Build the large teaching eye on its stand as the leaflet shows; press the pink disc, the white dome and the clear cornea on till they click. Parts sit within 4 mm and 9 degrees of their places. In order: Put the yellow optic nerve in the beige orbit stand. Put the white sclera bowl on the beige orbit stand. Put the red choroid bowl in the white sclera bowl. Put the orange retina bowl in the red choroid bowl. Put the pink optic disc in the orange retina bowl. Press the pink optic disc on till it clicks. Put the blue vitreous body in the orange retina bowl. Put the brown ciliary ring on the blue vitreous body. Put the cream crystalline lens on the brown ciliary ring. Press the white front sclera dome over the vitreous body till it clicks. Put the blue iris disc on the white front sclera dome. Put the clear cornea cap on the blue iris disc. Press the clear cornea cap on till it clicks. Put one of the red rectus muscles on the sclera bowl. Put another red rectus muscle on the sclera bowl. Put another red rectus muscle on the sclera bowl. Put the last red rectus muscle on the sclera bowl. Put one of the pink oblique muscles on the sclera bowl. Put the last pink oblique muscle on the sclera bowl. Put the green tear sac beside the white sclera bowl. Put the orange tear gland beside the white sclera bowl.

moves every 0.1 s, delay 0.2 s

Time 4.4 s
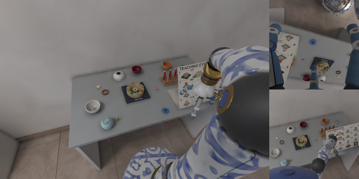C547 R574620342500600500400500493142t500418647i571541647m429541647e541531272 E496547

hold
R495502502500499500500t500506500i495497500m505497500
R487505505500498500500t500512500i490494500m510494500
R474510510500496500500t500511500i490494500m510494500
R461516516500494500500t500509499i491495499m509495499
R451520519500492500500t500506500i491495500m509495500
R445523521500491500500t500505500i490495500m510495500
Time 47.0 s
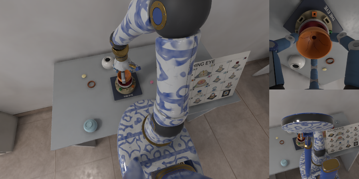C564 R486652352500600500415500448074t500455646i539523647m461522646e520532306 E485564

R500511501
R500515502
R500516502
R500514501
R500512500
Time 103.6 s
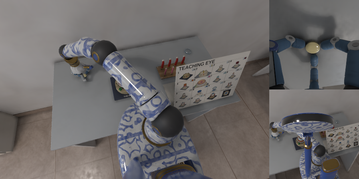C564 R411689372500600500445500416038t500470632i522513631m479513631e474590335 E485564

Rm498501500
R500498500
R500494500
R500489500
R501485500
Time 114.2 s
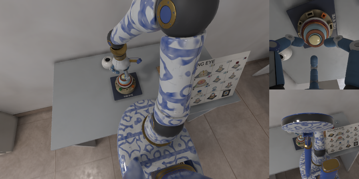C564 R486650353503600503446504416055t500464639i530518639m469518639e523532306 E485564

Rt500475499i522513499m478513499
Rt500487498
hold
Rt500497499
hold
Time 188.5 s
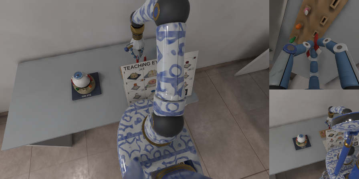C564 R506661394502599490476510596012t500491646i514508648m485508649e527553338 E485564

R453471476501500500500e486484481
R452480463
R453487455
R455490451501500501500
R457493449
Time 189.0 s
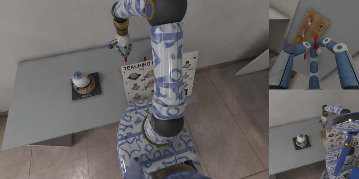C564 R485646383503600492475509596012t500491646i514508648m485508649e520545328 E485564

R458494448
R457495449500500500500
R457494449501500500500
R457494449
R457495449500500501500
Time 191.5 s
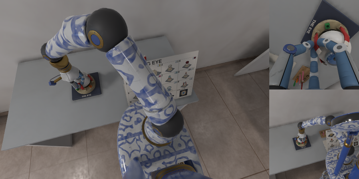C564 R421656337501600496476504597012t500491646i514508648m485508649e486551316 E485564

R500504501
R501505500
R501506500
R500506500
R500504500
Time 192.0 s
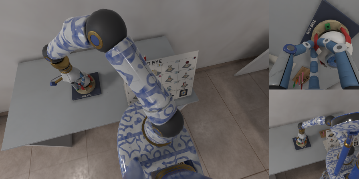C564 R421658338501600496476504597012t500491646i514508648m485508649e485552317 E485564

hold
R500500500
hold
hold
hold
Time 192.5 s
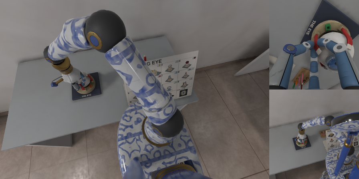C564 R421659338501600496476504597012t500491646i514508648m485508649e485552317 E485564

Ri499500500m501500500
Ri499500500m501500500
Rt500499500i501500500m499501500
Rt500498500i502501500m498501500
Rt500497500i503502500m497501500
Rt500496500m497502499
Rt500491500i505503499m496503498
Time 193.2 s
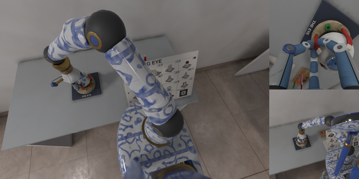C564 R421659338501600496476504597014t500490646i516508649m484509649e485552317 E485564

Ri502501498m498501498
Rt500494500i500501498m500500498
Ri499500499
Ri499500500
R501500499m501500500
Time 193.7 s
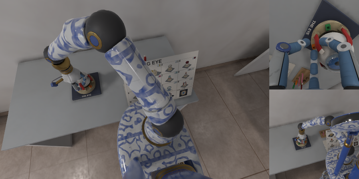C564 R421659338501600496476504597025t500480646i518510647m482510646e485552317 E485564

hold
R501500498e501501503
R501498497
R502494495
R503487490
R504480485
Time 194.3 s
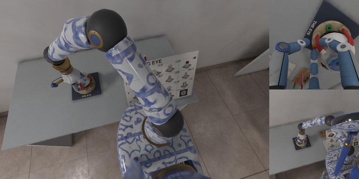C564 R422659337501600496476504597024t500480646i518510647m483510647e485552317 E485564

R512473492
R526469509499500499500
R540470525
R549476534498500500500
R553483536
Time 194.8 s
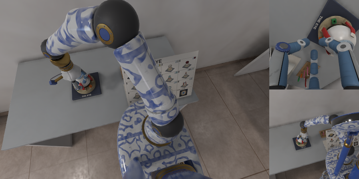C564 R429647336501600496476504597024t500480646i518510647m483510647e492544313 E485564

R555486537
R555488538499500499500
R556491538498500499500
R556496538
R556500539499500499500
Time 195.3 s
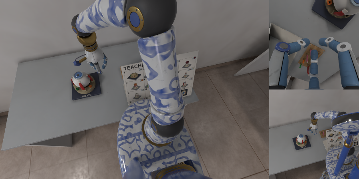C564 R457639355501600494476506597024t500480646i518510647m483510647e509537312 E485564

R555505538
R555510538499500499500
R554514537
R553518537499499499500e520513524
R552521536
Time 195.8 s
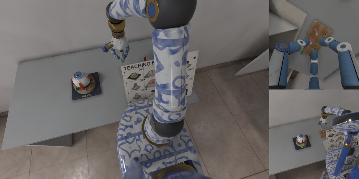C564 R486641374502600491476509597024t500480646i518510647m483510647e520537318 E485564

R553524536
R550526533500500500500
R544529530
R533530524500500499500
R520527514500500499500
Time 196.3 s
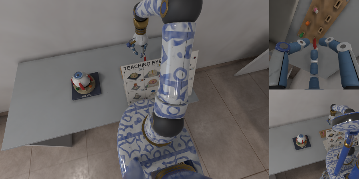C564 R513653392502599490475510596024t500480646i518510647m483510647e530546331 E485564

R509518506
hold
hold
R499500500
hold
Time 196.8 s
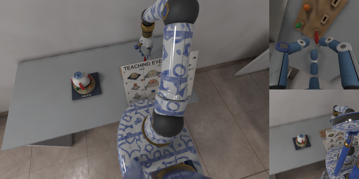C564 R521662398502599490475511596024t500480646i518510647m483510647e534554339 E485564

R500504499t500498500i501501500m498501500
R500510498
R500516498
R500518499
R500514500
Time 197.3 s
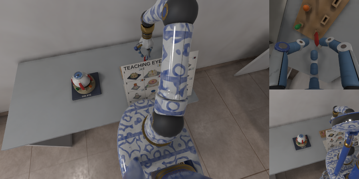C564 R521665397502599490475511596027t500479646i518511647m481511647e534555339 E485564

hold
hold
hold
hold
R500500500t500502501i498499501m502499501
hold
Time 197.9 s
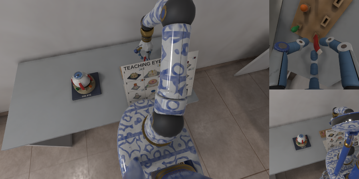C564 R521670397502599490475510596028t500478646i519511647m481511647e534557341 E485564

hold
Rt500503500i498499500m502499500
Rt500503500i498499500m502499500
Ri498499500m502499500
Rt500503500i498499500m502499500
Rt500503500i498499500m502499500
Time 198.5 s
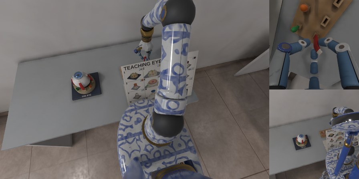C564 R520670397502599490475510596020t500483647i516509648m484510648e534557341 E485564

Ri498499500m502499500
Rt500503500i498499500m502499500
Rt500503500i498498500
Rm502499500
R500499500t500503500m502499500
R500496500t500504499i498499500
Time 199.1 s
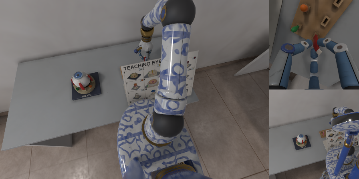C564 R520670397502599490475510596015t500487647i514508648m485508648e534557341 E485564

R500491500
R500488500i497500500
R499486499500499500500
R491482498500493500500
R481479496500485501500
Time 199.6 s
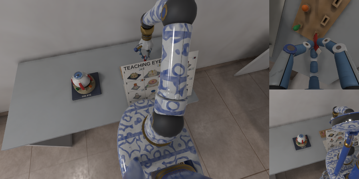C564 R520666397502599490475510596011t500492646i514507649m485508648e534556340 E485564

R468481493500474503500
R458485491500465504500
R452489490501460504500
R450491490501459504500
R450491490501459504500
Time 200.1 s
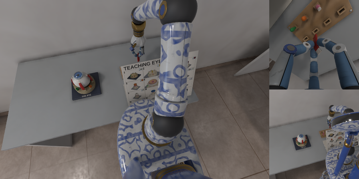C564 R506657394502600492438508578011t500492646i514508649m485508649e531551336 E485564

R451491490500460504500
R451491489501459503500e490504503
R450492489501459503500
R451492490501459503500
R451491490501459502500
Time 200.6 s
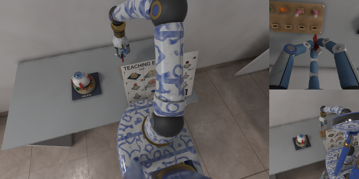C564 R480652389502600495401502515011t500492646i514508649m485508649e525551336 E485564

R451491490501459502500
R450491489501459502500
R450492489502459502500
R450491489502459501500
R451491490502459501500
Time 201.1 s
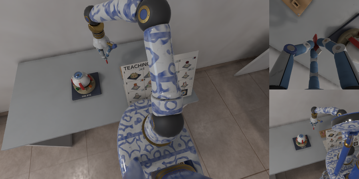C564 R454648384501600498417499444011t500492646i514508649m485508649e516556339 E485564

R451491490502459501500
R451491489502459501500
R450492489502459500500
R450493489502459500500
R453497489502461500500
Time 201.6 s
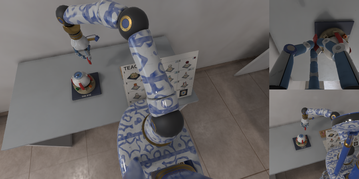C564 R428643379500600502477502403011t500492646i514508649m485508649e501564340 E485564

R470512485502473500500
R488528481501486500500
R501532481e506502505
R504526485e508501506
R503515491
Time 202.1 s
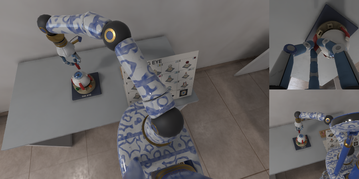C564 R412649371499600504525504403011t500492646i514508649m485508649e487574339 E485564

R501506497
hold
hold
hold
R502500500501501498500
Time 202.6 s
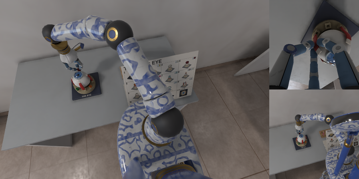C564 R413655368499600504525504403011t500492646i514508649m485508649e489574340 E485564

R502501499502502497500
R501501499501501497500
R501501499
R501503500
R500504500
R500504500
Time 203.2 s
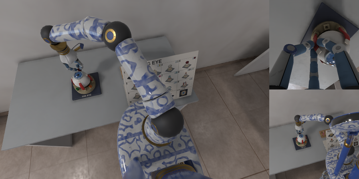C564 R414656368503600505524504403011t500492646i514508649m485508649e487575339 E485564

R500505500
R500506500
R500506500
R500504500
hold
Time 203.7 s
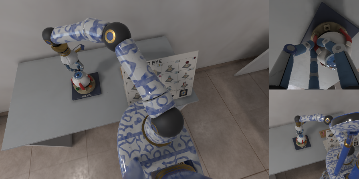C564 R414658368503600505524504403011t500492646i514508649m485508649e487576340 E485564

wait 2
Ri499500500m501500500
Ri499500500m501500500
Rt500499500i501500500m499500500
Rt500498500i502501500m498501500
Rt500497500
Rt500496500i503502500m497502500
Rt500491500i505503498m495504499
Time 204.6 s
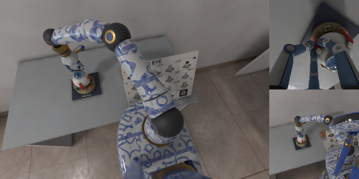C564 R414659368503600505524504403013t500491646i515508650m484508649e487576340 E485564

Rt500491500i503502497m498502498
Ri501501498m500501498
Rm502499499
hold
Ri499500500
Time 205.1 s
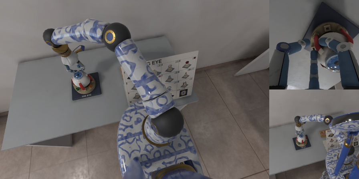C564 R414659368503600505524504403026t500481646i519510647m481511647e487576340 E485564

R500500501
R500500502
R499498503
R499494505
R498487509
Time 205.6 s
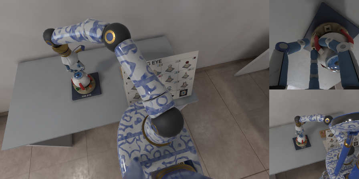C564 R414659368503600505524504403024t500480646i518510647m482510647e487577340 E485564

R496480515
R507477514500505500500
R528480508499512501500
R549487503499519501500
R559497501498523501500
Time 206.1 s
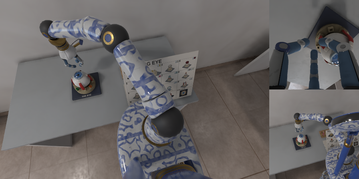C564 R414652373503600505522504402024t500480646i518510647m483510647e487576339 E485564

R562505500497525501500
R564508500497526500500e548476500
R565508500497526500500
R564508500497525500500
R563508501497525499500
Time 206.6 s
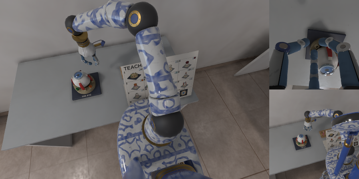C564 R442651374502600501482501402024t500480646i518510647m483510647e510560341 E485564

R563509501497525499500
R560513500497524499500
R554517500497522498500
R541520500497516498500
R524520500498509499500
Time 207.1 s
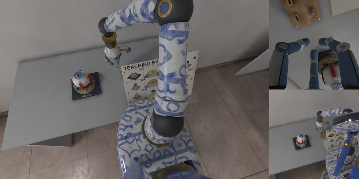C564 R475656374501600496441497419024t500480646i518510647m483510647e529550335 E485564

R511515500500504499500
R503507500
R500501499500500500500
hold
R500500500500500500500
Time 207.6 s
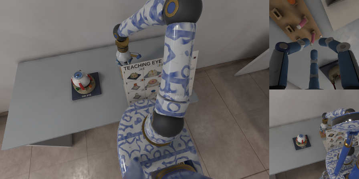C564 R487664374502600494429497430024t500480646i518510647m483510647e534551336 E485564

R500504500
R499511499
R498516498
R499518498
R500515499
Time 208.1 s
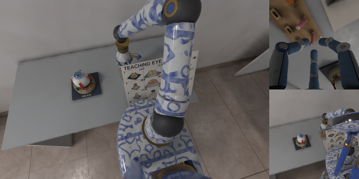C564 R486666374502600493429497430024t500480646i518510647m483510647e533552337 E485564

R500507500500500500500
hold
hold
Rt500502500i498499500m502499500
R500500500
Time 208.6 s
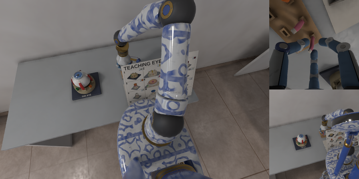C564 R486672373502600493429496430023t500481646i517510647m483510647e532555339 E485564

hold
Rt500502500i498499500m502499500
Rt500502500i498499500m502499500
Rt500502500i498499500
Rt500503500i498499500m502499500
Ri498499500m502499500
Rt500502500i498499500m502499500
Ri498499500m502499500
Rt500501500i498499500m502499500
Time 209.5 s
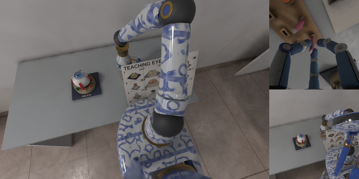C564 R486672373502600493429496430014t500485646i513508647m487508647e532555339 E485564

Ri498499500
Ri498499500m502499500
Rt500501500i498499500m502498500
R500499500t500502500i498499500
R500496500i498499500
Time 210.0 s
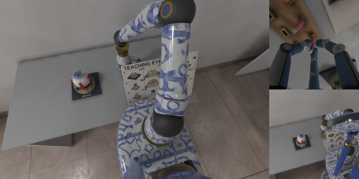C564 R486672373502600493429496430011t500486647i511506647m488507647e532555339 E485564

R500491500t500503500i498498500m501498500
R500488500i497498499
R499486500500501500500t500502499m501497500
R494480501500505500500
R486474502500511499500
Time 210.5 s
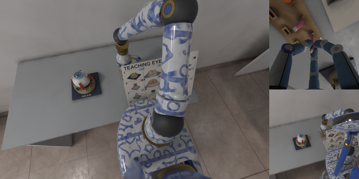C564 R486668373502600493429497430008t500487647i508504647m488507648e533553338 E485564

R472469505501522499500
R459467506501531499500
R452467507502536498500
R451469507502538498500
R451472506502539499500
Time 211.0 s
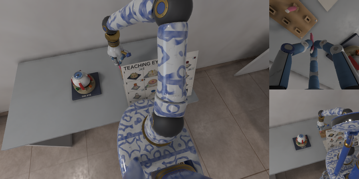C564 R473653375501600494408498460007t500487647i507504646m487506649e526549333 E485564

R451474504502539500500
R451479500501539500500
R452483497501539499500
R453488494502539499500e468511497
R453492491502539500500
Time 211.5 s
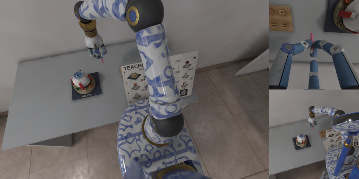C564 R447640377500600496404501528007t500487647i507504646m487506649e509550331 E485564

R453497488502539501500
R454502485501538500500
R454505482501538500500
R454507480502539501500
R454509479502539501500
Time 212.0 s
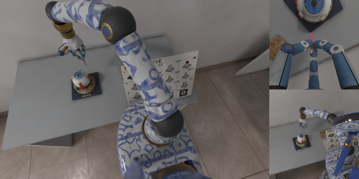C564 R423638371499600498444501583007t500487647i507504646m487506649e491557328 E485564

R457512480501537501500
R470524485500527501500
R486535491501515501500
R498536496501506501500
R503528497
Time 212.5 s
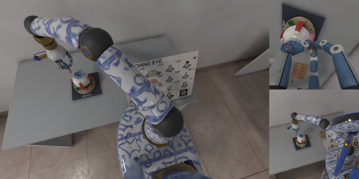C564 R403647362498600500500500600007t500487647i507504646m487506649e474568323 E485564

R504516498
R502506499
hold
hold
R500500500501498499500
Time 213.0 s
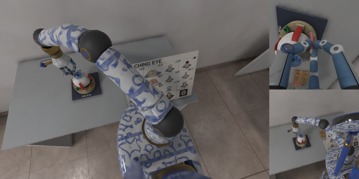C564 R403657361497600501503500600007t500487647i507504646m487506649e473570323 E485564

R501500500502496499500
R501501499503495498500
R501500499504495498500
R500501499504495498500
R500500499503495498500
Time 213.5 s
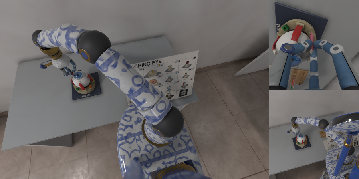C564 R404657361499600504497496600007t500487647i507504646m487506649e472569322 E485564

R500501499503495498500
R500501499503495498500
R501501499503495498500
R501500499503495498500
R501500499504495497500
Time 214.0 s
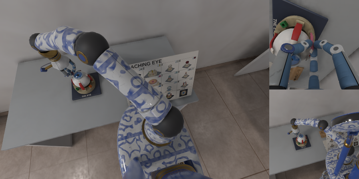C564 R404658361502600510488491599007t500487647i507504646m487506649e471569320 E485564

R500500499503496497500
R500501499502498499500
R500502500501499500500
R500502500
R500503500
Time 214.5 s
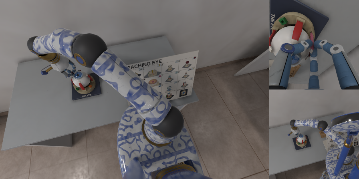C564 R404658360505599514481487597007t500487647i507504646m487506649e470569318 E485564

R500504500
R501505499
R501506499
R501506500
R500504500t500498500
